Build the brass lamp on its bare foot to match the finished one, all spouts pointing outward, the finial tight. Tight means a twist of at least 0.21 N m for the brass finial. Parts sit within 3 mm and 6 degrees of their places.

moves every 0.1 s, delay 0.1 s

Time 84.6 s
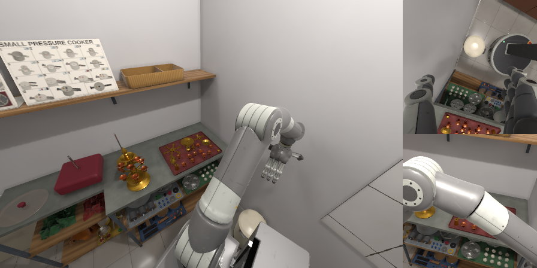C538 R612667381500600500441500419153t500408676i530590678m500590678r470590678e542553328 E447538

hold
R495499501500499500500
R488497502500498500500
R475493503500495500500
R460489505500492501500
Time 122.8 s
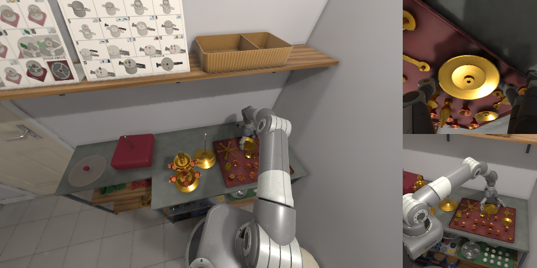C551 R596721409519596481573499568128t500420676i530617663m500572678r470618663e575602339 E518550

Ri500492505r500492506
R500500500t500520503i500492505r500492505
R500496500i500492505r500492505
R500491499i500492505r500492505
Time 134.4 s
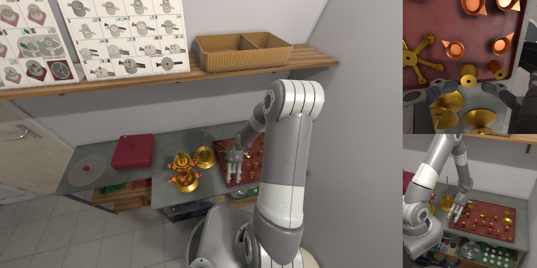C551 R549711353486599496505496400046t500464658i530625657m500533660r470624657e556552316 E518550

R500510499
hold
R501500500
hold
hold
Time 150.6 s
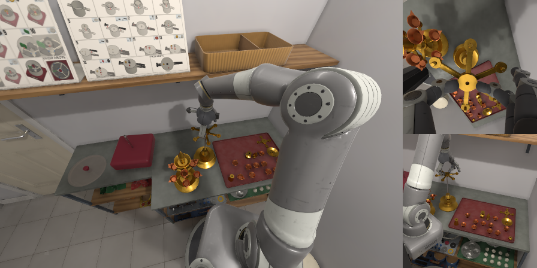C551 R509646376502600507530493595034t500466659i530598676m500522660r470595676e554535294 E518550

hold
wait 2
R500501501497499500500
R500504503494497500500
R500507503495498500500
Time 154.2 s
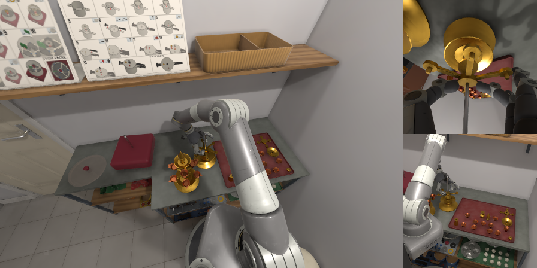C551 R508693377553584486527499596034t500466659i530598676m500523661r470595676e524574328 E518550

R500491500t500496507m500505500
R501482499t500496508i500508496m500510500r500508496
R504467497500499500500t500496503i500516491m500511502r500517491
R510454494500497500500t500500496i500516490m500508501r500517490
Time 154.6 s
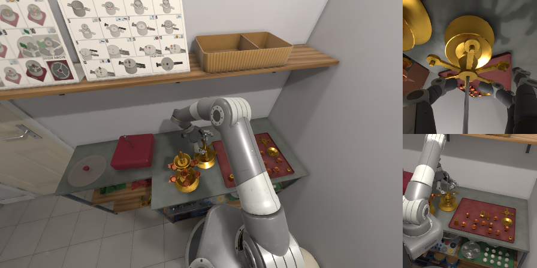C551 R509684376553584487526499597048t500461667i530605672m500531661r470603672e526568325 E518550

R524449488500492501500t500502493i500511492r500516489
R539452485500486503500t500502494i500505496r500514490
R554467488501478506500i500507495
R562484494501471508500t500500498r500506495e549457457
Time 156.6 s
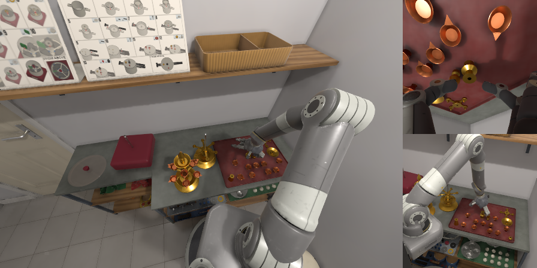C551 R590708379513596524420496560050t500462660i530625657m500536662r470622660e584557312 E518550

hold
hold
hold
hold
R500508501m500499500r500503497
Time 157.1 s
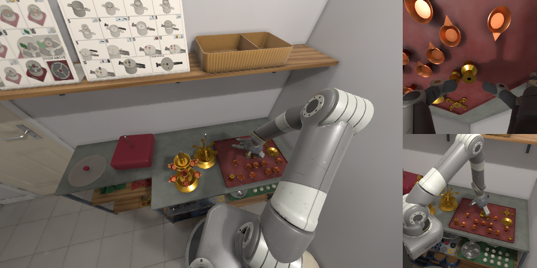C551 R590708379513596524420496560050t500462660i530625657m500536662r470622660e583556312 E518550

R500517501t500504499i500498501m500493498r500501499
R500521501t500503498i500500499m500497498r500503497
R500518501t500503499i500499500m500495499r500503498
R500511499t500509496i500495504m500488495r500499500
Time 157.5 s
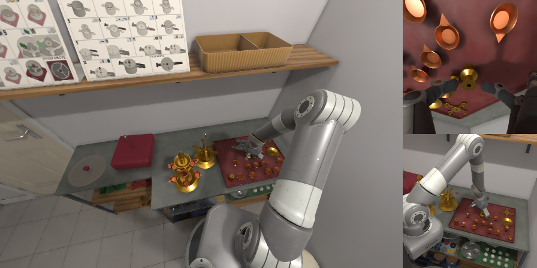C551 R590715379513596524420496560043t500465658i530623658m500531660r470621661e581561317 E518550

Rt500498501i500501499m500499500r500503497
Rt500500501i500502499m500503501
Rt500498501r500504497
Rt500505500m500496501
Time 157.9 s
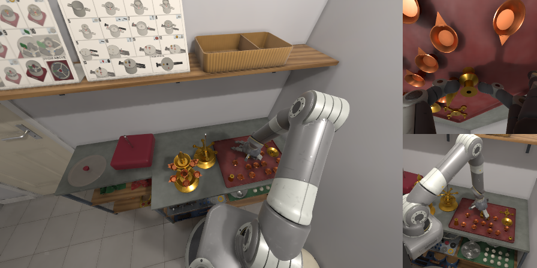C551 R590717379513596524420496560039t500467658i530624657m500529660r470624658e580562318 E518550

Rt500507499m500495500
Rm500495500
Rt500504500m500495500
Rt500503500m500495500
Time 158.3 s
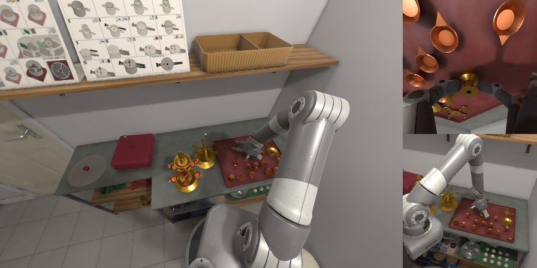C551 R590717379513596524420496560030t500472658i530624657m500525660r470625657e580562318 E518550

Rm500495500
Rt500503500m500495500
Rt500504500m500495500
Rm500495500
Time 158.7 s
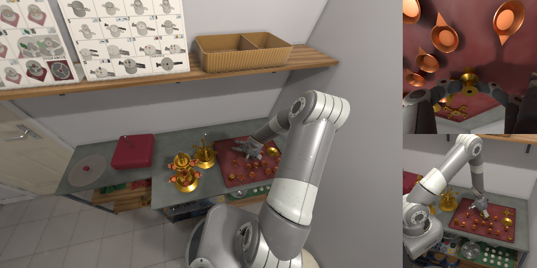C551 R590716379513596524420496560022t500474658i530624657m500519660r470625657e580562318 E518550

Rt500505500m500494500
Rt500505500m500498500
Rm500499499
Rt500505500
Rt500505499
hold
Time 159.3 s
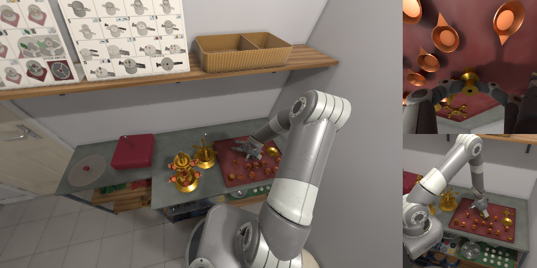C551 R590716379514596524420496560019t500478658i530624657m500520661r470625657e580561318 E518550

Rt500505499m500498499
Rt500502499i500499501m500495498r500499501
Rt500504497i500495504m500490495r500495504
Rt500506496i500493506m500486493r500491507
R500498501i500493506m500487494r500492506
R500492501i500492506r500492506
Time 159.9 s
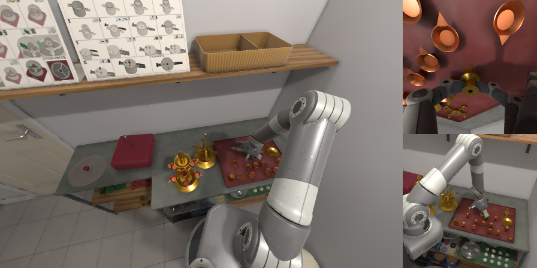C551 R590716379513596524420496560016t500479657i530619662m500518660r470618662e581561318 E518550

R500483501500499500500i500492506r500492505
R499475501500496500500i500492506r500492505
R495467503499489501500t500506498i500492505r500492505
R492461505499482501500i500494504r500492505
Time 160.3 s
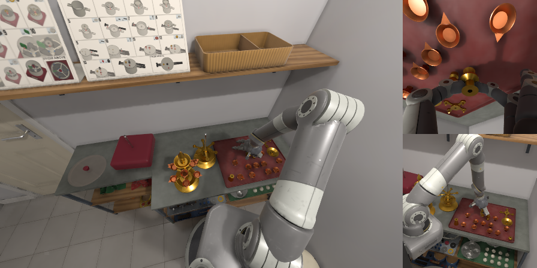C551 R589708379512596524417497555015t500479657i530611668m500518660r470609669e586556310 E518550

R488457506498477501500i500497502r500492505
R482454506498473501500i500496502r500492504
R478451506498472501500i500498501r500493504
R473447505498470501500e519492471
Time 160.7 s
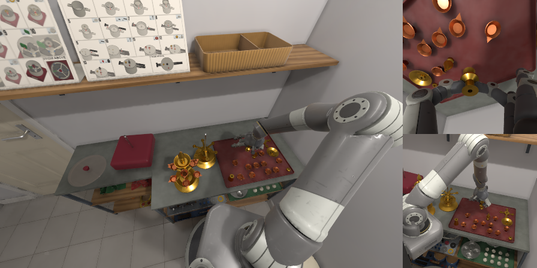C551 R582689382503597524403497522015t500479657i530604673m500518660r470599674e596550296 E518550

R467445503499469501500i500498501r500496502e514493474
R462446500499470501500
R458448498499471501500
R454451497500473501500i500497501
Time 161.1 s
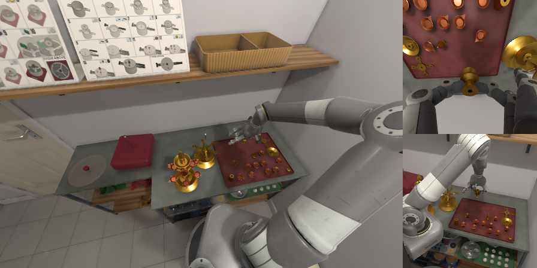C551 R567665382492597522403497477015t500479657i530602673m500518660r470594677e598546286 E518550

R451455496501474501500
R447460494501474501500
R444464492501475502500i500496501
R441469492501475502500
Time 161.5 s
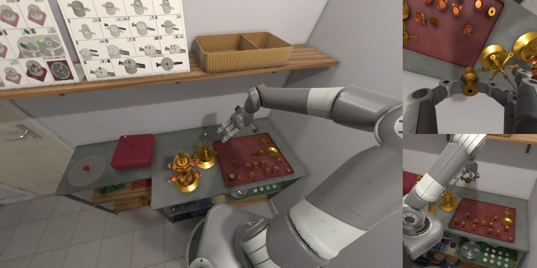C551 R545647379484597518419498441015t500479657i530599674m500518660r470594677e595543284 E518550

R440475492501474502500
R440483493500474502500
R445490495500474502500
R457497497500478502500e497515527
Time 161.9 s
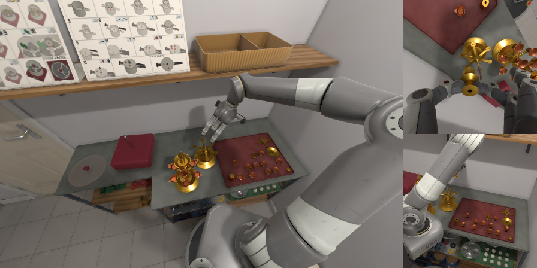C551 R519637376476596511449497414015t500479657i530595675m500518660r470594677e592545293 E518550

R471501499500484501500e497513522
R486504500501492501500
R495507500
hold
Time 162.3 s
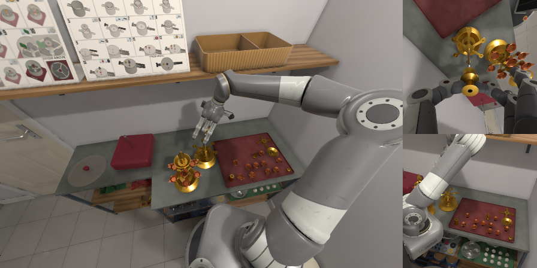C551 R508638375473596506467497406015t500479657i530595675m500518660r470594677e591549299 E518550

R501501500500500500500
hold
hold
hold
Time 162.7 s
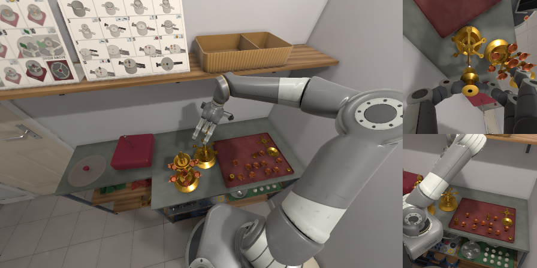C551 R508639375473596506467497406015t500479657i530595675m500518660r470594677e591549299 E518550

hold
hold
R500502500498500497500
R500505501496500495500
R499509502
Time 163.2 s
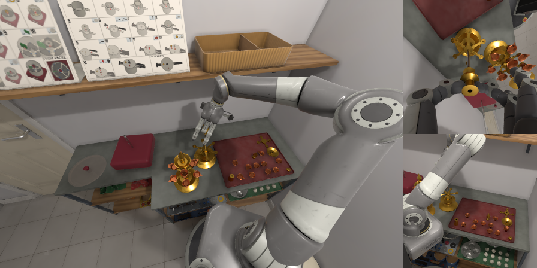C551 R508640375476597504467495406015t500479657i530595675m500518660r470594677e588550301 E518550

R500512501499500499500
R501515499
R500518499
R500525500
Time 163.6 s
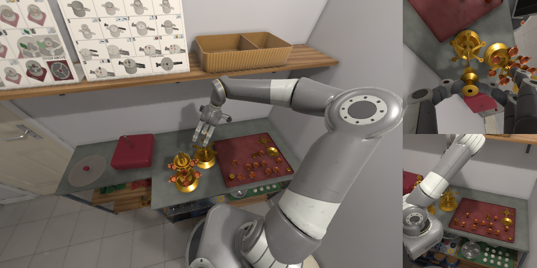C551 R508648375477597502467495406015t500479657i530595675m500518660r470594677e588552304 E518550

R500531500501500501500
R501535500503500508500
R501537500506500515500
R502538500508500521500
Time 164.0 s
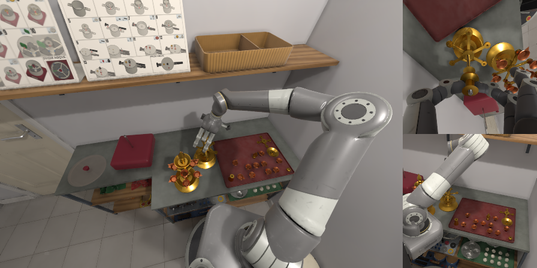C551 R508663376467594506467495406016t500479657i530595675m500518660r470594677e596560307 E518550

R500537500508500522500
R500535500506500515500
R500532500503500507500
R499524499
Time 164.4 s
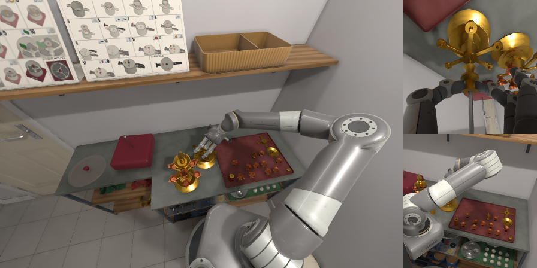C551 R507679376447584513468495405016t500479657i530595675m500518660r470594677e610576308 E518550

R499516499e502511505
R499507500
R499502500
hold
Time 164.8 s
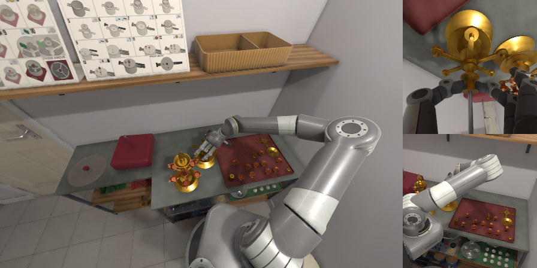C551 R507683376447584514468496405016t500479657i530595675m500518660r470594677e610578310 E518550

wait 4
Rt500503499m500493497
R499500500t500500499m500499500
R499499500t500498500m500501500
Rt500497500m500503500
R500498500t500496500m500504499
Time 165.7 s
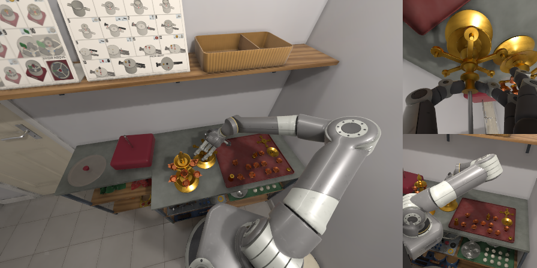C551 R507682376447584514468495405019t500478657i530595675m500520661r470594677e610578310 E518550

Rt500491502i500508496m500509499r500509496
R501498500t500484502i500515492m500513500r500517491
R500497500t500488501i500522487m500511500r500519489
R500493500t500493501i500518488m500506500r500515490
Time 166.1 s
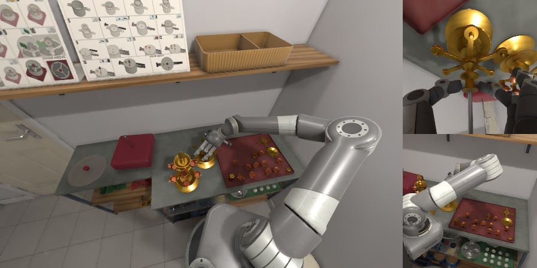C551 R507682376447584514468495405040t500467659i530606670m500530660r470606671e611578309 E518550

R501489500t500499500i500513490r500513490
R505489498500501500500i500508494r500510491
R510493496500502500500t500501499i500505496r500507494
R522495493500506500500r500504496
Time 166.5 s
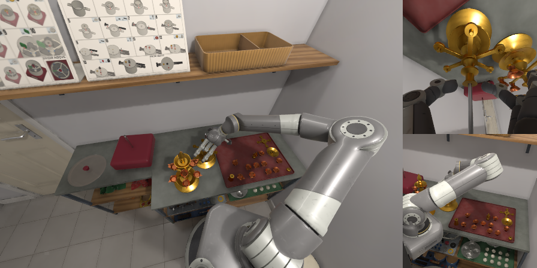C551 R509678375447584514467496406047t500463658i530624658m500534660r470621660e612575306 E518550

R535496489500512499500
R547497485498520497500i500504497
R553499483496527495500i500503497
R551502485495531494500i500503497r500501500
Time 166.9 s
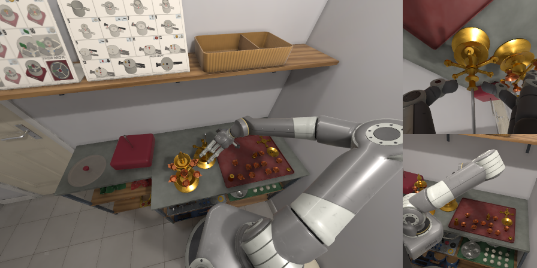C551 R526676370454586525446495416047t500464658i530623659m500534660r470624657e612560290 E518550

R545505487494531494500
R544508489491533494500
R547514490487539493500
R548521491483543493500
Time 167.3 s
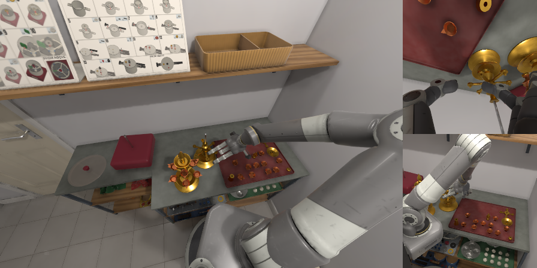C551 R548679365477592532411494454047t500464658i530624657m500534660r470625657e593542285 E518550

R542530494480541495500
R532540498479533498500
R516546501482516499500
R501545502486501499500
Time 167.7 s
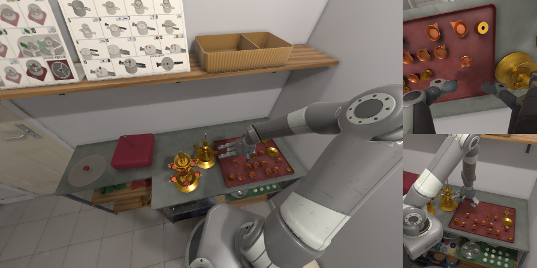C551 R564694363494599511401493509047t500464658i530624657m500534660r470625657e589550300 E518550

R494535502492494499500
R494524501496493499500
R497517500
R499514499
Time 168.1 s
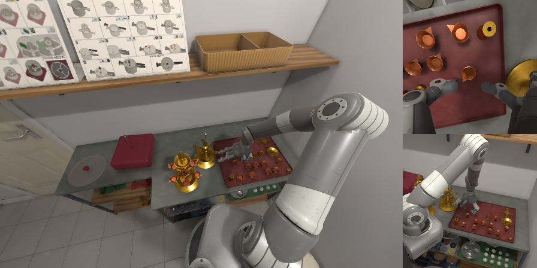C551 R563708363495600500400495503047t500464658i530624657m500534660r470625657e591560311 E518550

R500508500
hold
R500500500
hold
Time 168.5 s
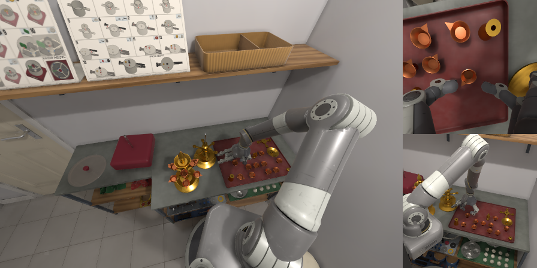C551 R563711363495600500400495502047t500464658i530624657m500534660r470625657e590561312 E518550

hold
hold
hold
R500509500500497500500
R500517500500495500500
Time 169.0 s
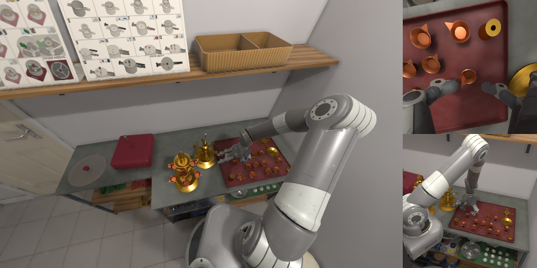C551 R563713363495600500400495501047t500464658i530624657m500534660r470625657e591562313 E518550

R500520500
R500518500
R500511499
hold
